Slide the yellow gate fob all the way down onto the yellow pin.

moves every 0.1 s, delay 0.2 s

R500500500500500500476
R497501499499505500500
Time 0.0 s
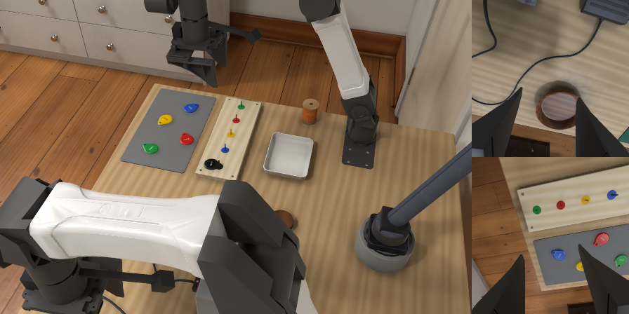C547 R491665465500600499474499403075 L455666323501600501475501403075

R491502498499512501500
R485504497498519502500
R478506496498526502500
R472508496497530502500
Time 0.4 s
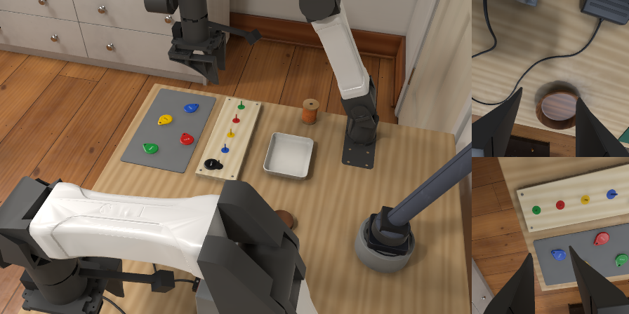C547 R491665465500600498470499404051 L455666323501600501475501403075

R470511495497532502500
R470512495497534501500
R471512495497534502500
R470511496497535502500
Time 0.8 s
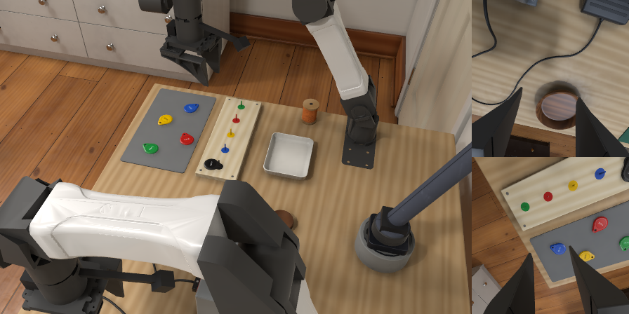C547 R485666464498600498450497413051 L455666323501600501475501403075

R470510497497535502500
R469510498497535503500
R469511498497535503500
R470512498497535503500
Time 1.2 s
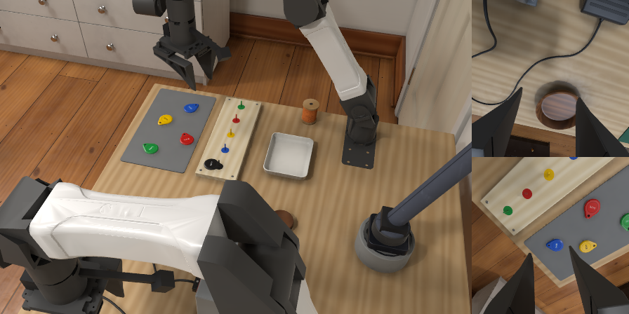C547 R480668463497600497432496427051 L455666323501600501475501403075

R470512498496535503500
R472515498496535502500
R476519498496535500500
R477521496496535500500
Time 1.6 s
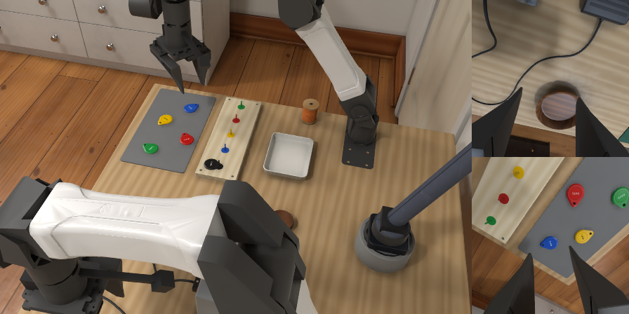C547 R475670462495600497415494447051 L455666323501600501475501403075

R478521493496534500500
R479522492497534499500
R481523494498534499500
R479515496499534501500
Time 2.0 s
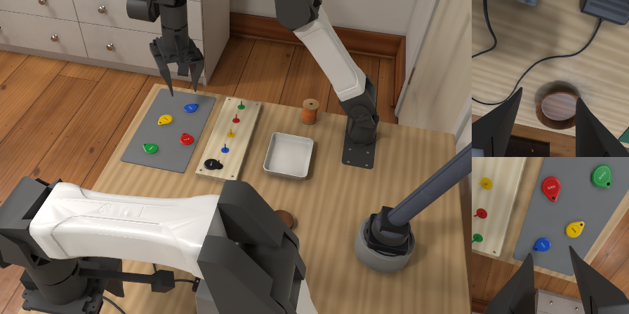C547 R470673461493600496405492471051 L455666323501600501475501403075

R478505497500534504500
R478501497500534505500
R478500497500534505500
R479500498499534505500
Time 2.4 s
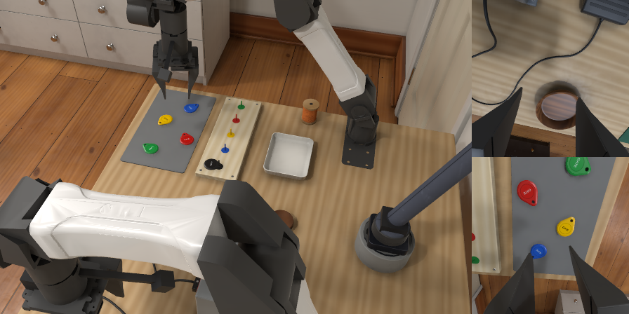C547 R466676460492600497400491497051 L455666323501600501475501403075

R480500500499534505500
R481501501499534506500
R482501500500534506500
R483501499500532505500
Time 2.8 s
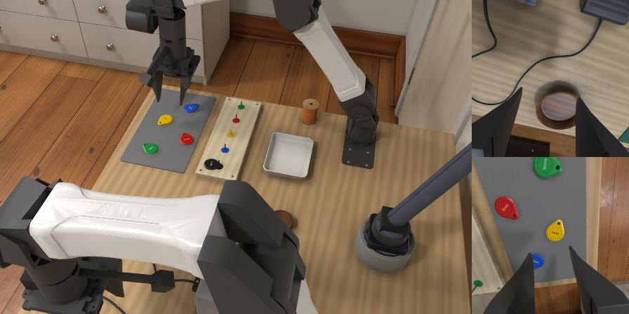C547 R462678459490599498403491523051 L455666323501600501475501403075

R485500497500529505500
R487500497500524504500
R492499497500519503500
R495498498
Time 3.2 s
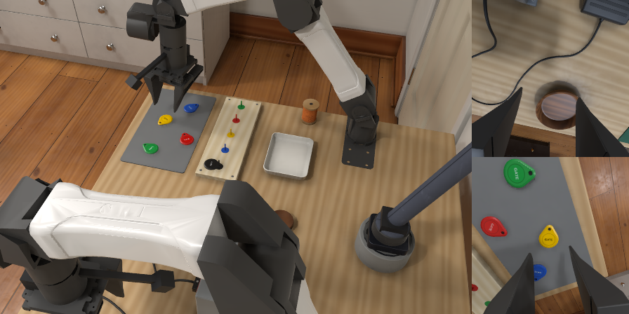C547 R458682459489599499413491548051 L455666323501600501475501403075

hold
R497493499
hold
hold
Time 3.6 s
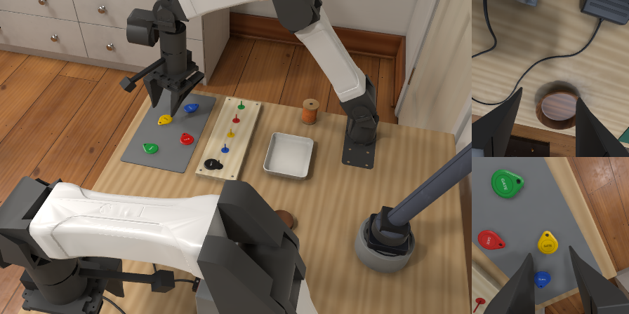C547 R458683458489599499418492557051 L455666323501600501475501403075

R499500499502499501500
R501515498501495497500
R503524497501493495500
R504529497501493494500
R505532497500494493500
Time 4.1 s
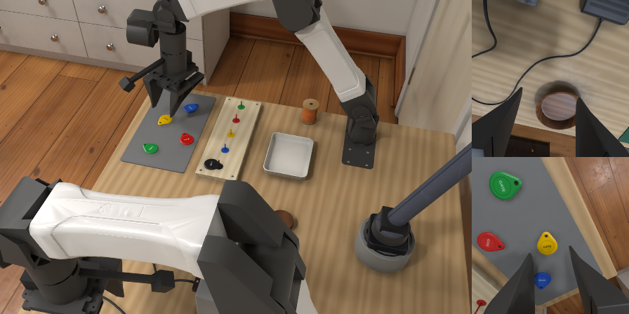C547 R458684458489599500419491557051 L455666323501600501475501403075

R505530497500495494500
R503523497500496495500
R502517498
R501514498
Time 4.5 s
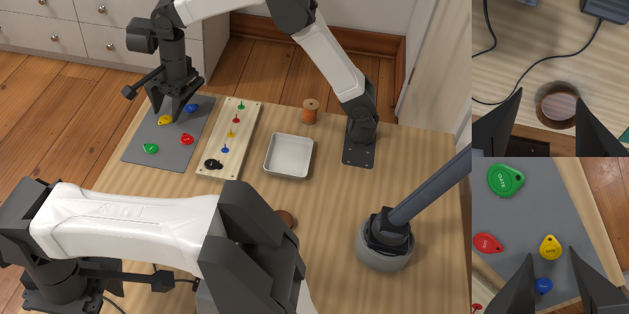C547 R459690458494600499416496554051 L455666323501600501475501403075

hold
hold
R500513498501498498478
hold
hold
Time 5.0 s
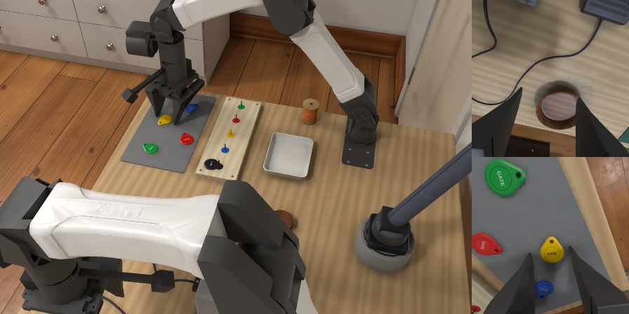C547 R459690458495600498416497554051 L455666323501600501475501403075

hold
R501509498501497498497
R502492497502495500500
R504475496502492502500
R508467494503486503500
R515460492505481505500
